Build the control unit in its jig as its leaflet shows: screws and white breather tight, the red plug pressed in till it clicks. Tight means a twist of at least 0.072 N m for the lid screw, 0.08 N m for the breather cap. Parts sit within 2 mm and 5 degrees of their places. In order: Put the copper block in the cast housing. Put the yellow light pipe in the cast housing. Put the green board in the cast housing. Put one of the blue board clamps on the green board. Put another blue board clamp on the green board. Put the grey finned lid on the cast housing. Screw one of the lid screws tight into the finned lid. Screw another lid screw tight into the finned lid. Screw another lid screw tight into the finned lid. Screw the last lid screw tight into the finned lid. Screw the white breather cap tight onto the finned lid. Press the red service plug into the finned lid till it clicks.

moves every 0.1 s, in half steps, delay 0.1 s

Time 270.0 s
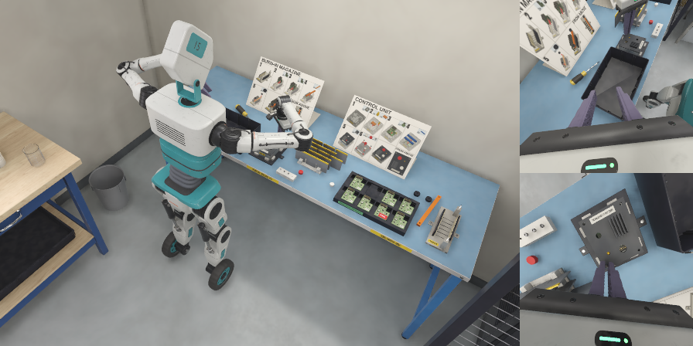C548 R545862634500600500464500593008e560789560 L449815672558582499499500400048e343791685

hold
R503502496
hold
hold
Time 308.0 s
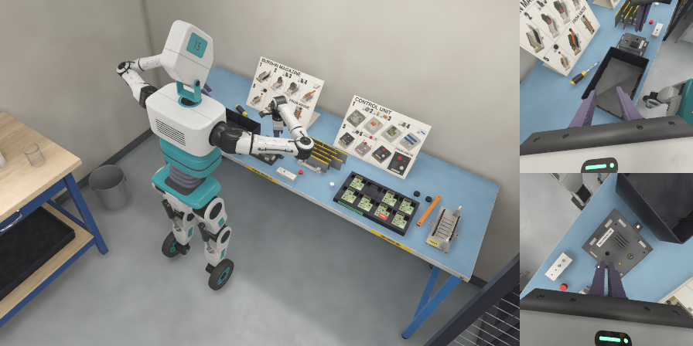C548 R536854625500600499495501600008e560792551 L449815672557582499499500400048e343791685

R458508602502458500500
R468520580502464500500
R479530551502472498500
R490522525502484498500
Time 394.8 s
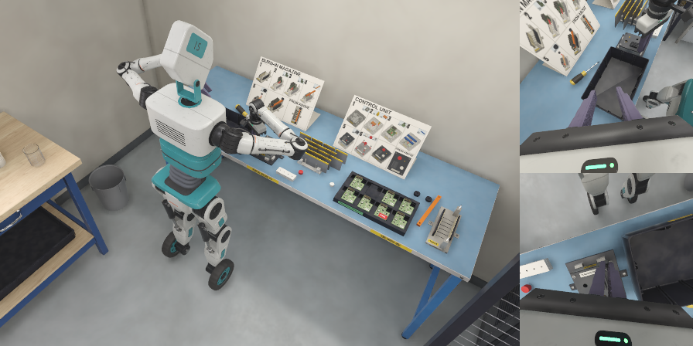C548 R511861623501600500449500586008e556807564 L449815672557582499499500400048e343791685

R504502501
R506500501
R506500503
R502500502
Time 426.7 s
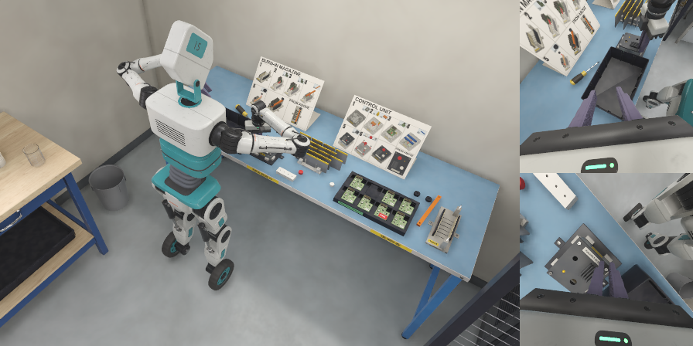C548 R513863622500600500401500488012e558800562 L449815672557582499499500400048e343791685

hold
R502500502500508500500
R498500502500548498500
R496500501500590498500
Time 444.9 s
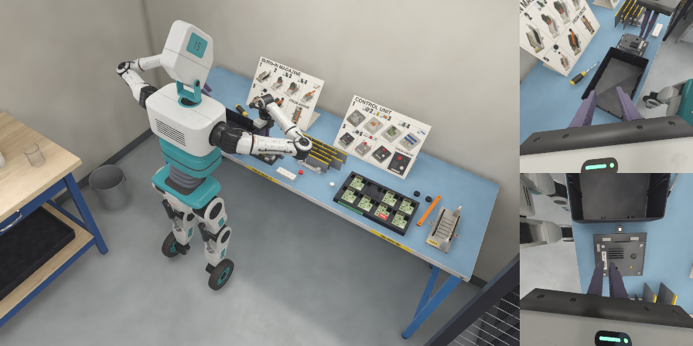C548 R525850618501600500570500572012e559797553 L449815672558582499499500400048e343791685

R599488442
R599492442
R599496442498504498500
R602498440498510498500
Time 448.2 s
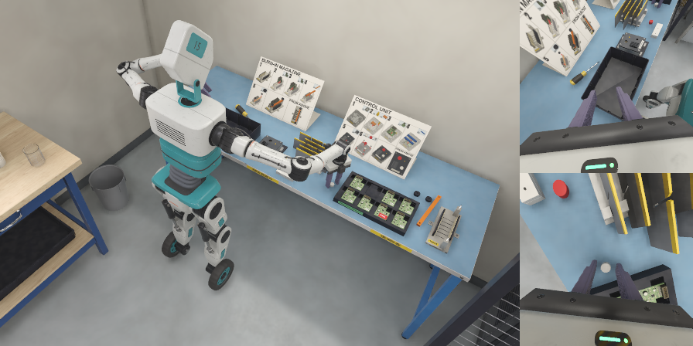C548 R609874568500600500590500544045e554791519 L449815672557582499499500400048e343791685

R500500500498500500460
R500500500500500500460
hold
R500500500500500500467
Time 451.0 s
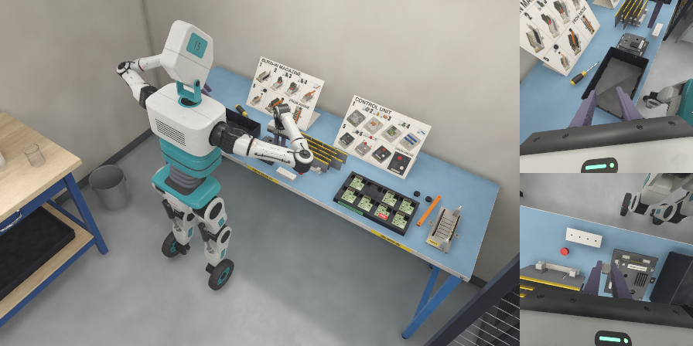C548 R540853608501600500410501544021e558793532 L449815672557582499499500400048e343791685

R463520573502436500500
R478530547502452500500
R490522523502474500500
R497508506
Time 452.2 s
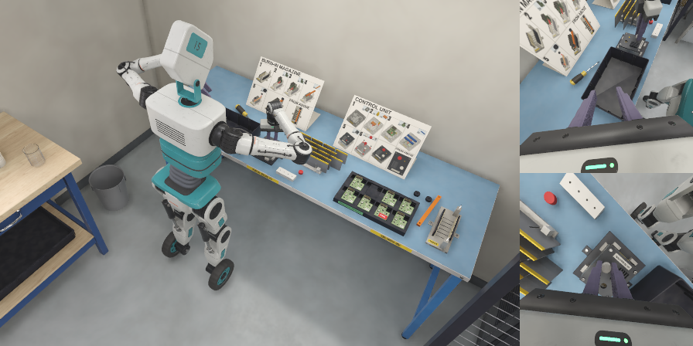C548 R532861621500600500400500500021e559800551 L449815672557582499499500400048e343791685

R500508500
R500508500
hold
hold
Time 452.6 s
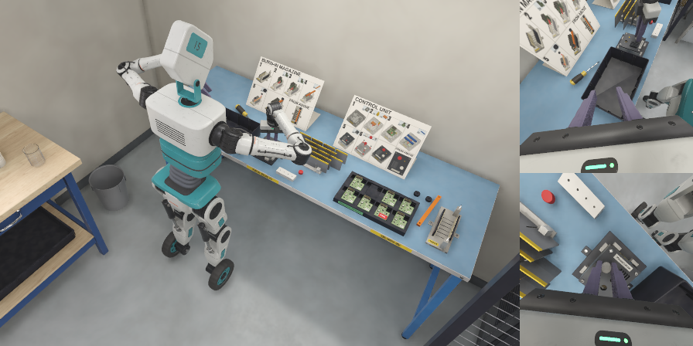C548 R532863621500600500400500501021e559801551 L449815672557582499499500400048e343791685

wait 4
R500498502
hold
hold
R500500502500500500505
R500502502500508500500
R500502502500546500500
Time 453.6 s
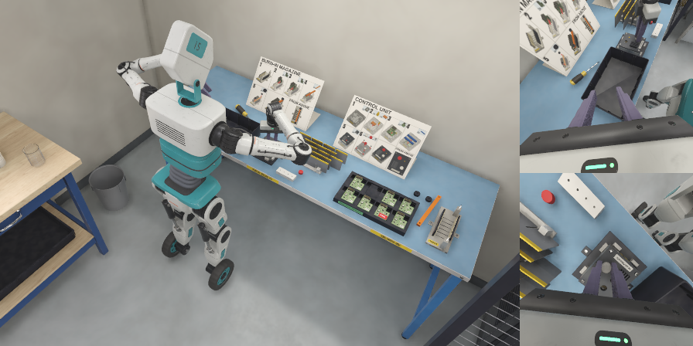C548 R532863621500600500400500501021e559801551 L449815672557582499499500400048e343791685

R500502502500588500500
R500502502500606500500
R500502500500610500500
R502502500500610500500
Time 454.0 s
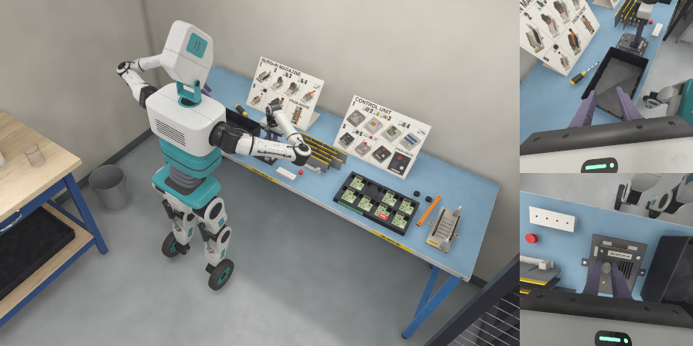C548 R532863621500600500421500561021e558803552 L449815672558582499499500400048e343791685

R502502500500610500500
R502502500500610500500
R502502500500608500500
R502502500500608500500e500502500
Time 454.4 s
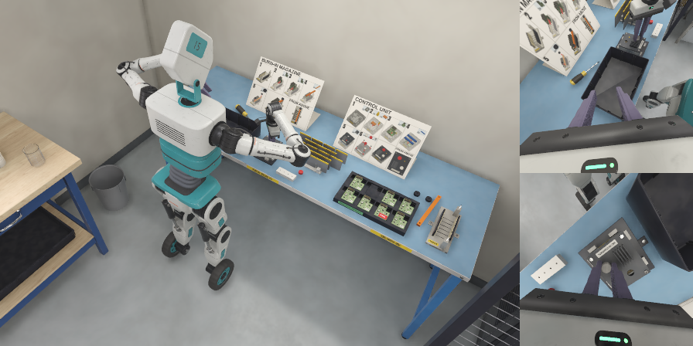C548 R532863622500600500493500600021e558805552 L449815672558582499499500400048e343791685

R502502500500610500500
R502502498500610500500
R502502498500610500500
R502502498500610500500
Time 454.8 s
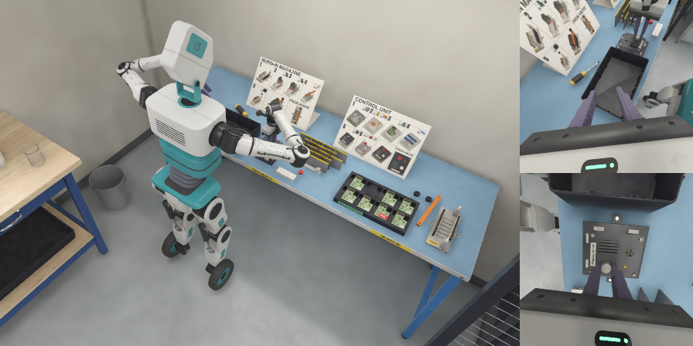C548 R532863622500600500569500572021e557806552 L449815672557582499499500400048e343791685

R500502498500608500500
R500502498498608500500
R500502498498610500500
R500502498500610500500
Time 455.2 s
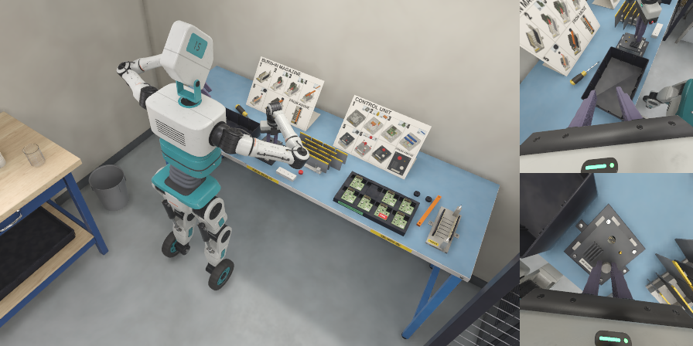C548 R532863622500600500600500497021e557808552 L449815672558582499499500400048e343791685

R500502498500608500500
R498502498498608500500
R498502498498608500500e500500502
R498502500500608500500e502492500
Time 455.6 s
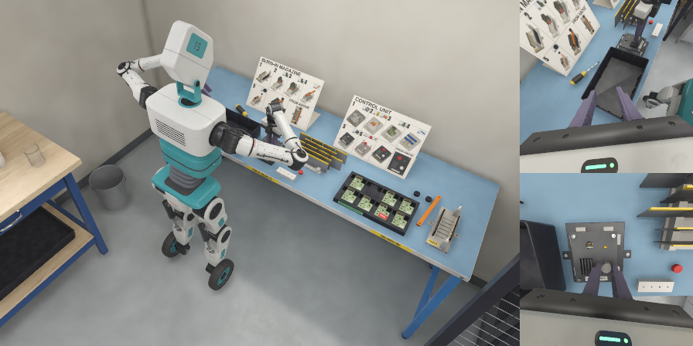C548 R532863622500600500565500424021e556811552 L449815672557582499499500400048e343791685

R500502500500610500500
R498502500498610500500
R498502500498608500500e500500502
R500502500500608500500e504488499
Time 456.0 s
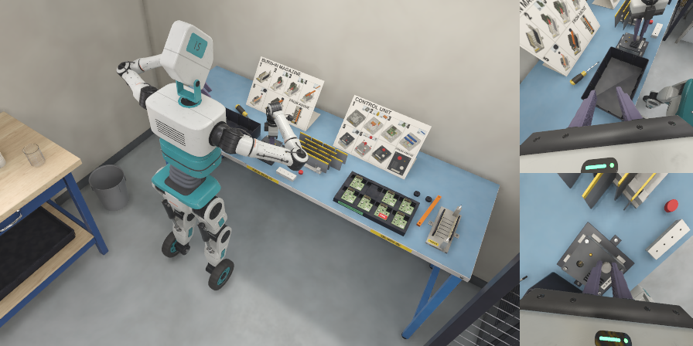C548 R532863621500600500487500401021e555811552 L449815672557582499499500400048e343791685

R500502500500602500500
R500502500500564500500
hold
hold
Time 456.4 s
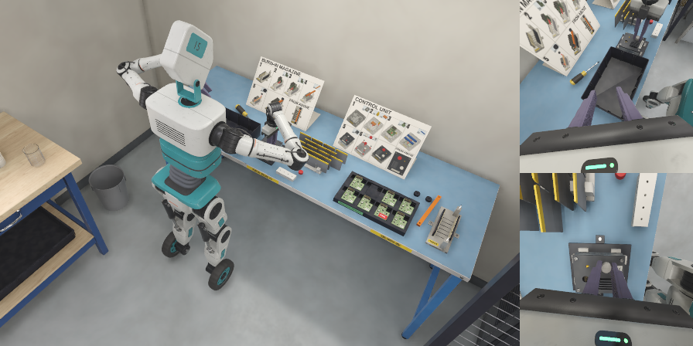C548 R532863621500600500434500425021e556810551 L449815672557582499499500400048e343791685

hold
R500502502500500500514
R500502502500500500506
hold
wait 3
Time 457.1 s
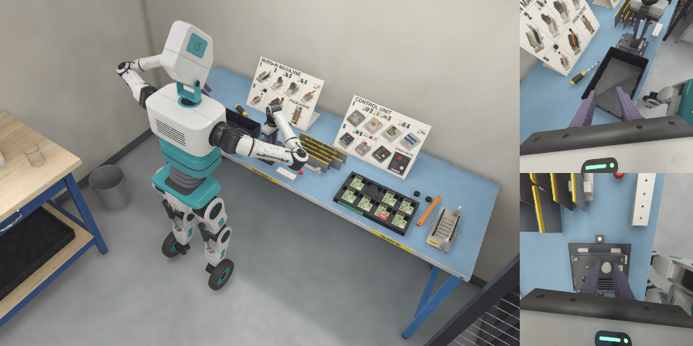C548 R532864622500600500433500426027e556811552 L449815672557582499499500400048e343791685

R500498500500474500500
R500498500500430500500
R502500500500400500500
R500500500500392500500
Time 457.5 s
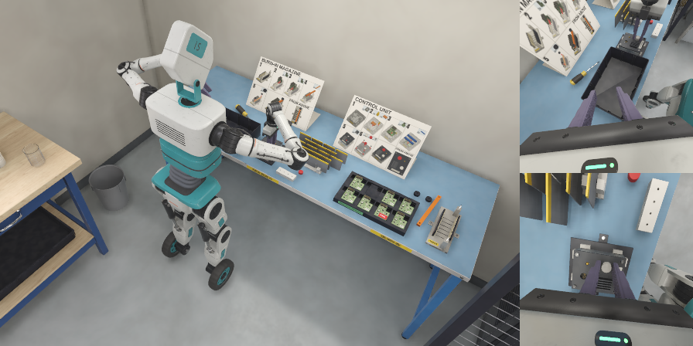C548 R532863622500600500454500411027e556810552 L449815672557582499499500400048e343791685

R500500500500392500500
R500498500500392500500
R500500500500390500500
R500500500500390500500
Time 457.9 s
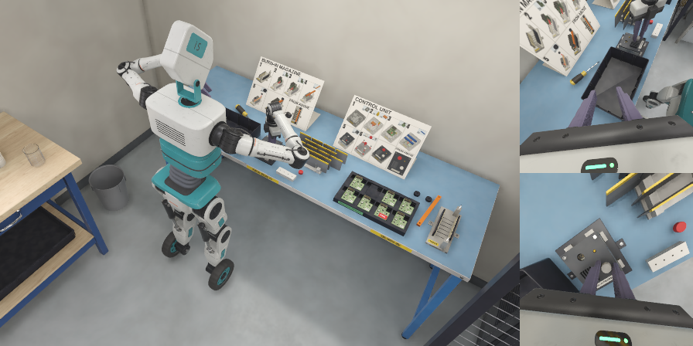C548 R532863621500600499534499406027e557808552 L449815672557582499499500400048e343791685

R500498500500392502500
R500498500500392502500
R500500500500392500500
R500500500500390500500
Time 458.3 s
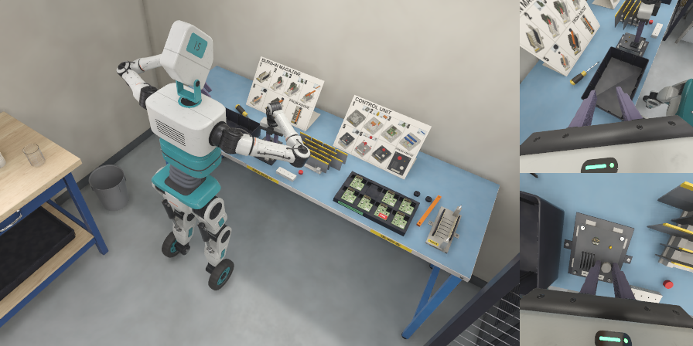C548 R532863622500600499593500462027e557806552 L449815672557582499499500400048e343791685

R500500500500390502500
R500500500500392502500
R500500500502392500500
R500500500502390500500
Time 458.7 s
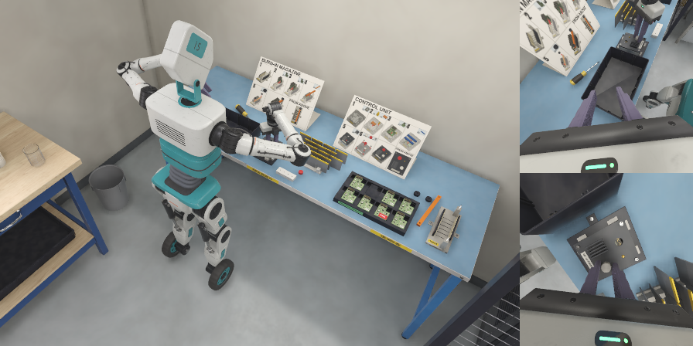C548 R532863621500600499590501544027e558804552 L449815672557582499499500400048e343791685

R500498500500390500500
R500498500498392500500e504486503
R500500500500392500500
R500500500500390502500
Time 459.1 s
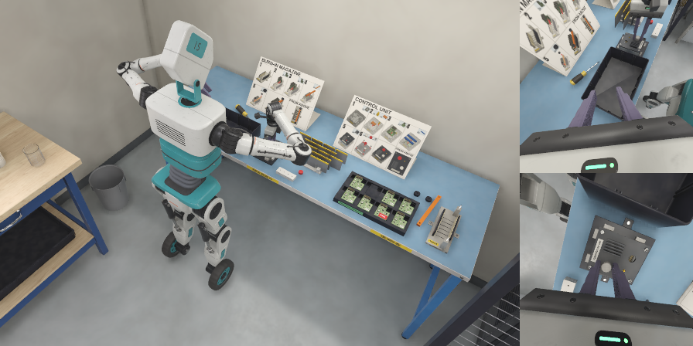C548 R532863621500600500528500596027e559802552 L449815672558582499499500400048e343791685

R500500500500390502500
R500500500500392500500
R500500500500392500500
R500498500500392500500
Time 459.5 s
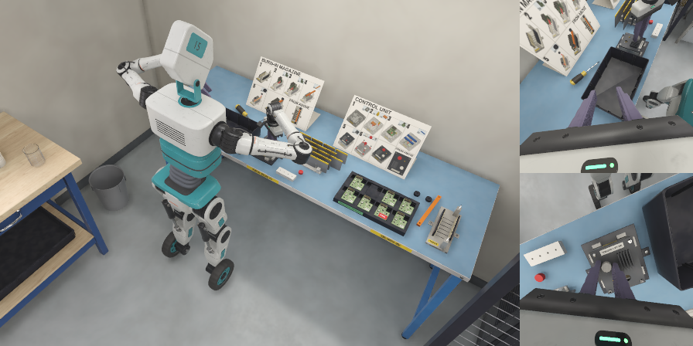C548 R532863621500600500447500585027e559800551 L449815672557582499499500400048e343791685

R500500500500392500500
R500500500500390500500
R500500500500416500500
R500500500500460500500
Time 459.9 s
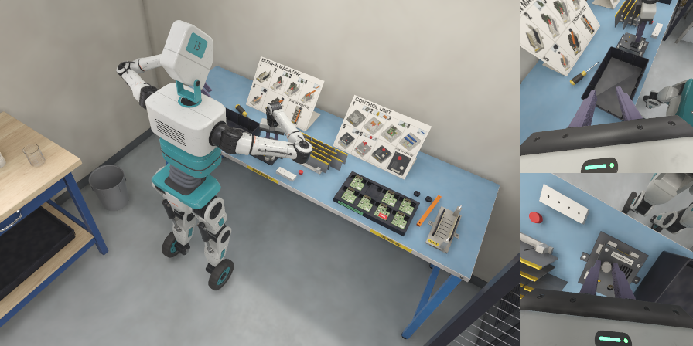C548 R532863622500600500402500518027e559799552 L449815672557582499499500400048e343791685

hold
hold
R500500500500502500495
hold
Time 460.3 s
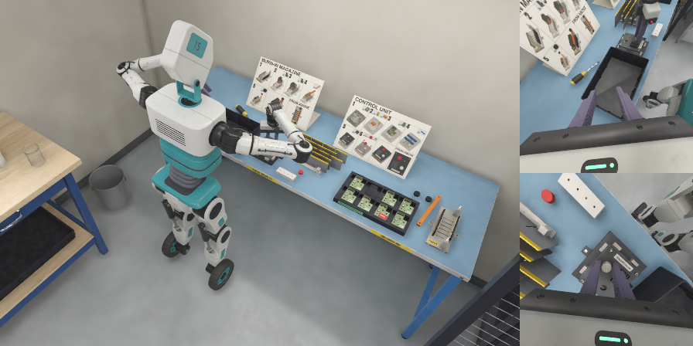C548 R532863622500600500400500500027e559799552 L449815672557582499499500400048e343791685

R500500500500500500500
hold
R500500500500500500495
hold
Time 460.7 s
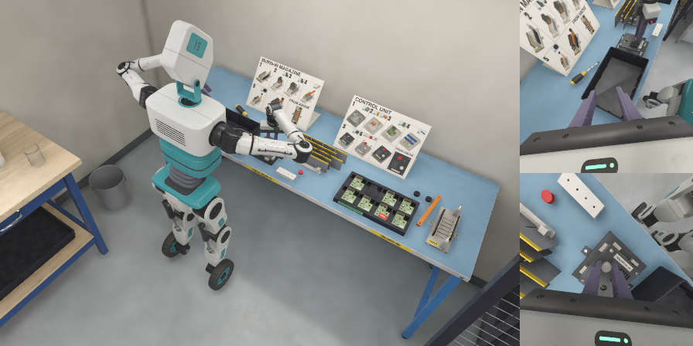C548 R532863622500600500400500501022e559799552 L449815672557582499499500400048e343791685

R500500500500524500495
R500500500500568500500
R500500500500600498500e500502500
R500500500500608498500
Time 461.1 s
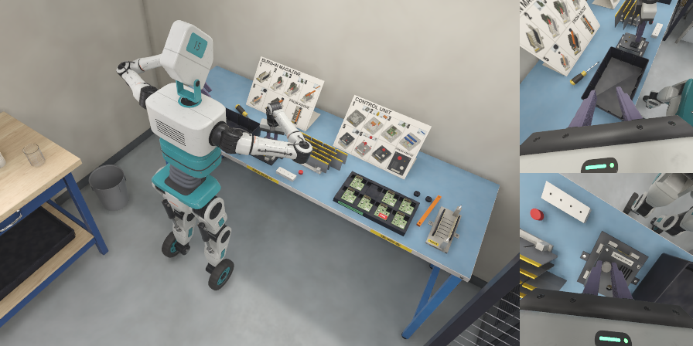C548 R532863622500600500406500535021e559799552 L449815672557582499499500400048e343791685

R500500500500608500500
R500500500500610500500
R500500500500610500500
R500500500500608500500
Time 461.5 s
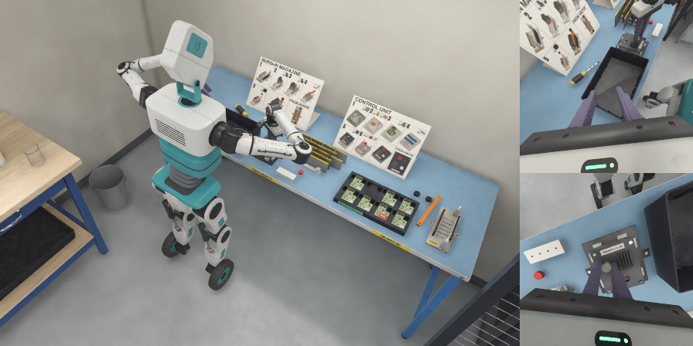C548 R532863622500600500463500593021e559800552 L449815672557582499499500400048e343791685

R500500500500608500500
R500500500500610500500e500500500
R500500500500610500500
R500500500500608500500
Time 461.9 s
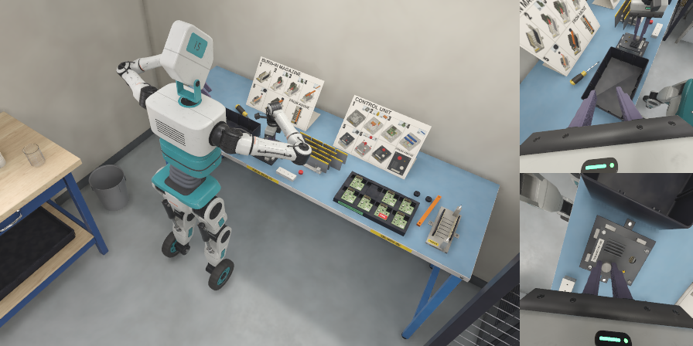C548 R532863621500600500544500590021e559802552 L449815672557582499499500400048e343791685

R500500500500608500500
R500500500500610500500
R500500500500610500500
R500500500500610500500
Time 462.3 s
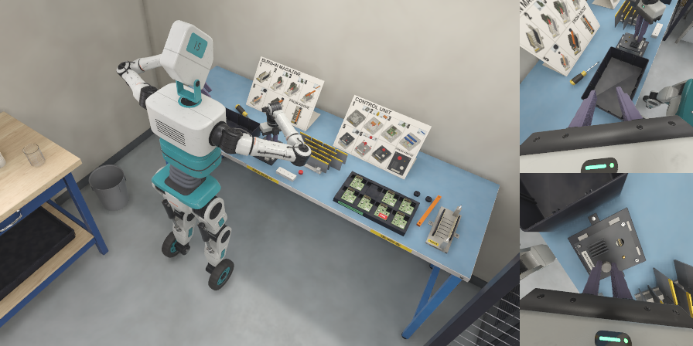C548 R532863621500600500596500528021e558803551 L449815672557582499499500400048e343791685

R502500500500608500500
R502500500500608500500
R500500500498610500500
R500500500498610500500
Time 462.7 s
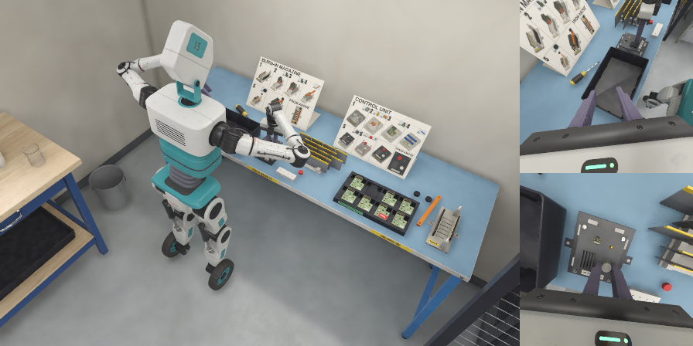C548 R532863621500600500585500447021e557806551 L449815672558582499499500400048e343791685

R500500500500608500500
R500500500500608498500
R500500500500610498500e498506502
R500500500500610500500
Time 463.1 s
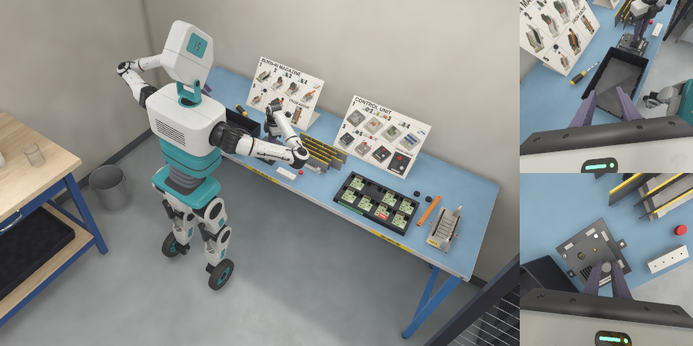C548 R532863622500600500507500400021e557808552 L449815672557582499499500400048e343791685

R500500500500608500500
R500500500500608500500
R500500500500584500500
R500500500498540500500
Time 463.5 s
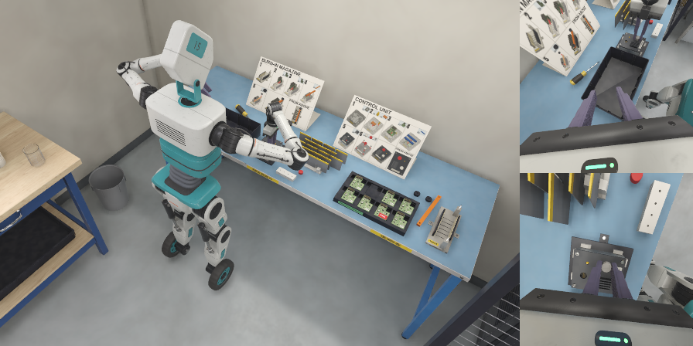C548 R532863622500600500441500419021e556810552 L449815672557582499499500400048e343791685

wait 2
R500500500500500500500
hold
R500500500500500500514
R500500500500500500506
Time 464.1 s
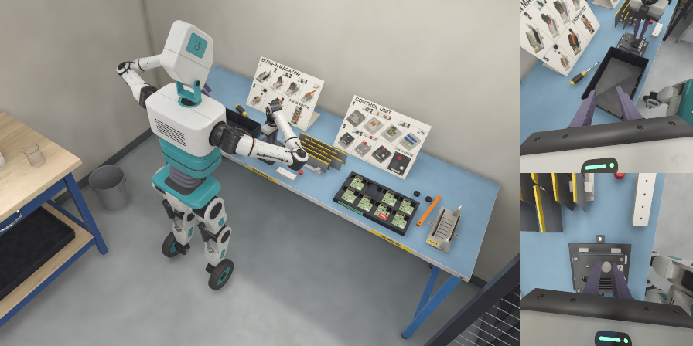C548 R532863622500600500434500425021e556811552 L449815672557582499499500400048e343791685

hold
R500500500500500500495
hold
hold
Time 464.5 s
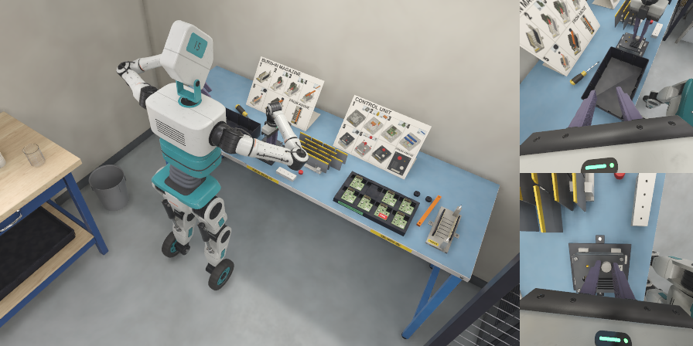C548 R532863622500600500433500425027e556811552 L449815672557582499499500400048e343791685

R500500500500476500500
R500500500500430500500
R500498500500400500500
R500498500500392500500
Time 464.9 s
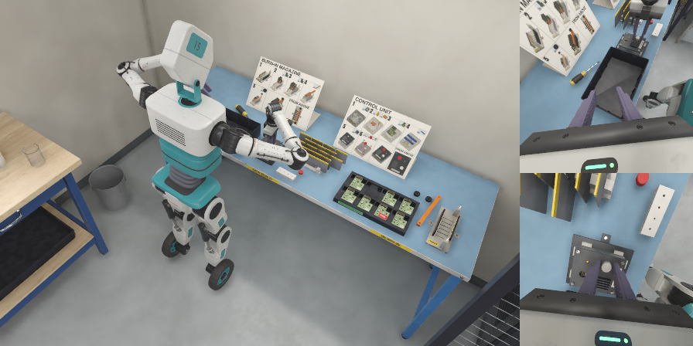C548 R532863622500600500463500407030e556810552 L449815672557582499499500400048e343791685

R500500500500392500500
R500500500500392500503
R500500500500390502500
R500500500500390502500
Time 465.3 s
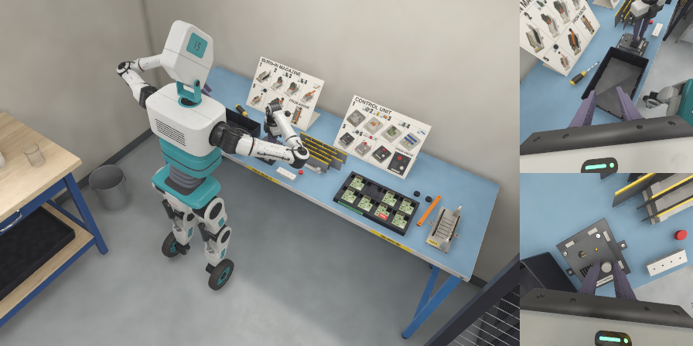C548 R532863622500600500544500410030e557808552 L449815672557582499499500400048e343791685

R500500500500392500500
R500500500500392500503
R500500500500390500495e504486501
R500500500500390500500
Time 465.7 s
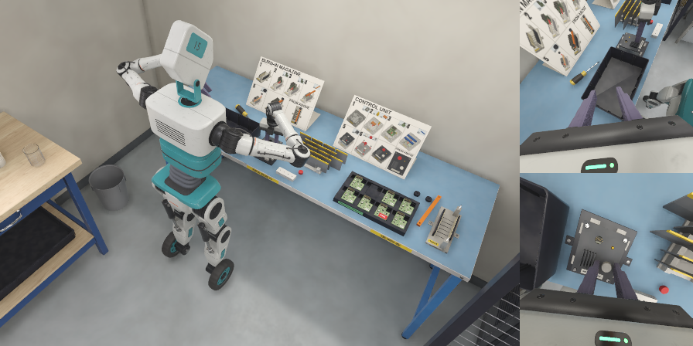C548 R532863622500600499596500472033e557806552 L449815672557582499499500400048e343791685

R500500500500392502500
R500498500500392502505
R500500500500392500500
R500500500500390500500
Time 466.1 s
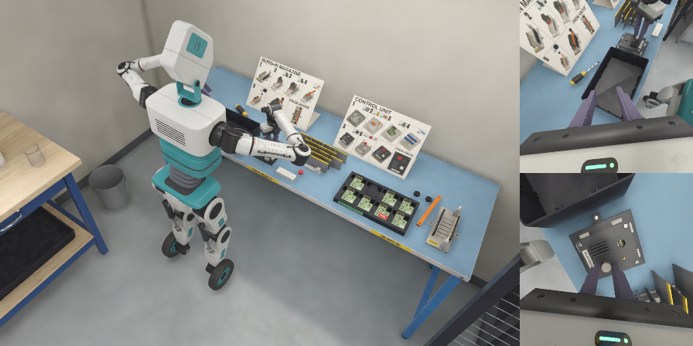C548 R532863622500600499585500553028e558803552 L449815672557582499499500400048e343791685

R500500500500390502500
R500500500500392502500
R500500500500392500500
R500498500500390500500
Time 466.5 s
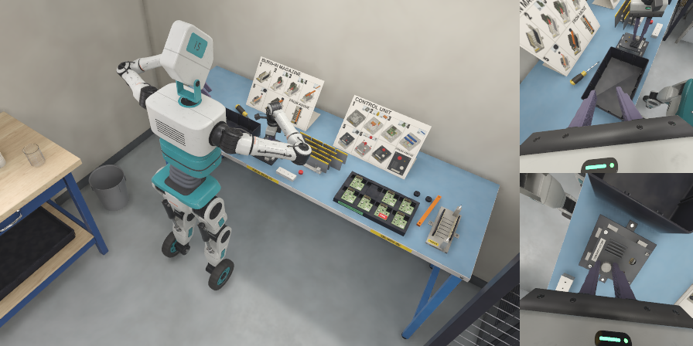C548 R532863622500600500518500598028e558802552 L449815672557582499499500400048e343791685

R500498500500390500500
R500500500500392500500
R500502500500392500500
R500500500500392500500e504484499
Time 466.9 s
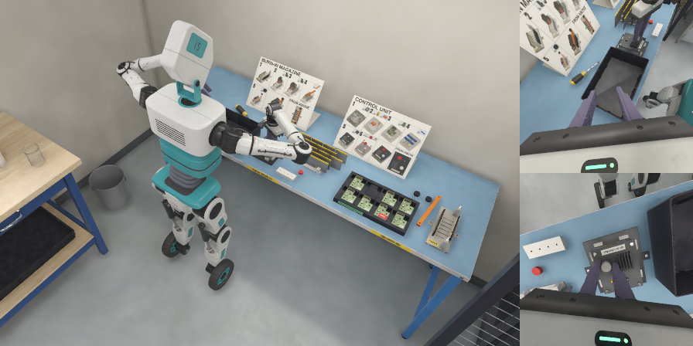C548 R532863622500600500439500579028e559800552 L449815672557582499499500400048e343791685

R500498500500390500500
R500500500498390500500
R500500500498416500500
R500500500500460500500
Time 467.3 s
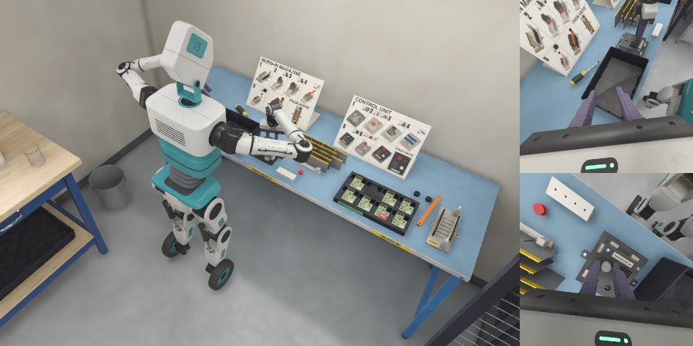C548 R532863622500600499401500510028e559798552 L449815672557582499499500400048e343791685

hold
hold
R500500500500502500495
hold
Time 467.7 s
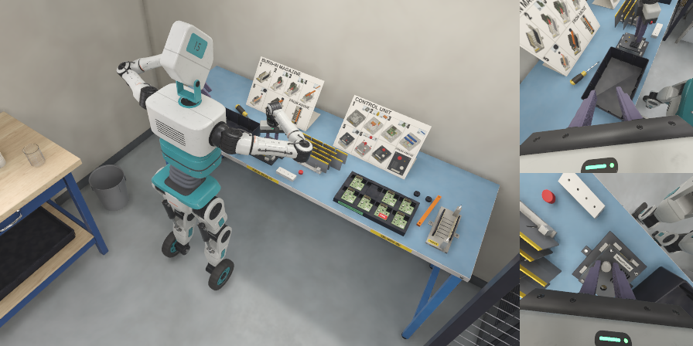C548 R532863622500600500400500500028e559798552 L449815672557582499499500400048e343791685

hold
hold
R500500500500500500495
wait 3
R500500500500524500495
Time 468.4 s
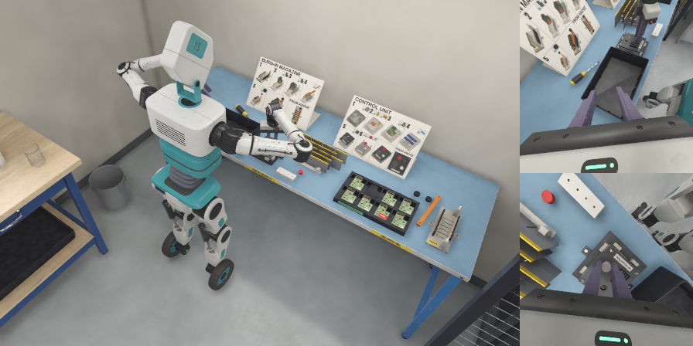C548 R532863622500600500400500501022e559798552 L449815672557582499499500400048e343791685

R500500500500568500500
R500500500500600500500
R500500500500608500500
R500500500500608500500
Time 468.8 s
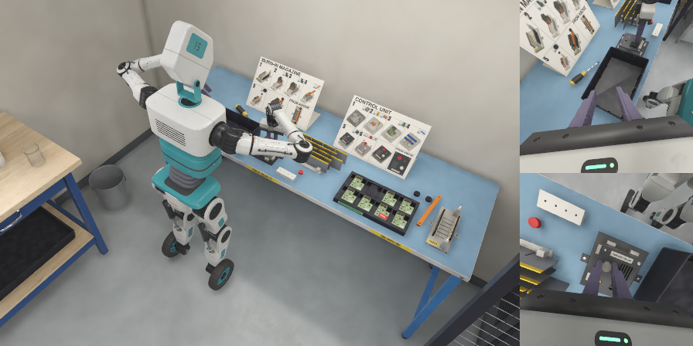C548 R532863622500600500410500544021e559799552 L449815672557582499499500400048e343791685

R500500500500610500500
R500500500500610500500
R500500500500608500500
R500500500500608500500
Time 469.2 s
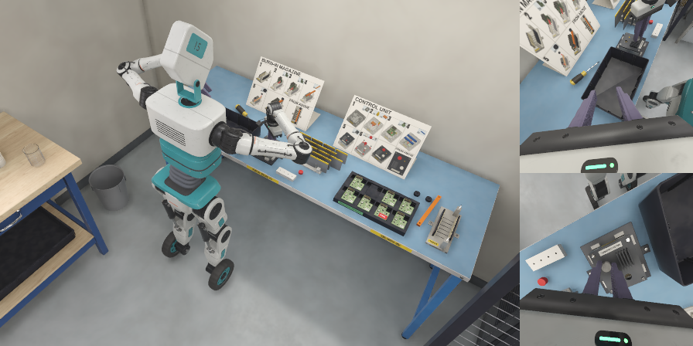C548 R532863622500600500483500599021e559801552 L449815672557582499499500400048e343791685

R500500500500610498500
R500500500500610498500
R500500500500608500500e500498500
R500500500500608500500
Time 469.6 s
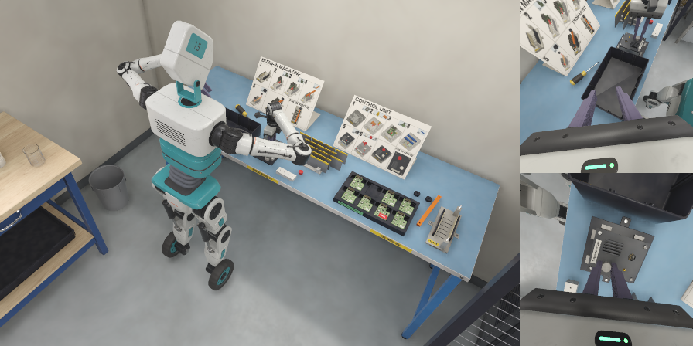C548 R532863622500600500562500579021e558802552 L449815672557582499499500400048e343791685

R500500500500610500500
R500500500500610500500
R500500500500608498500
R500500500500608498500
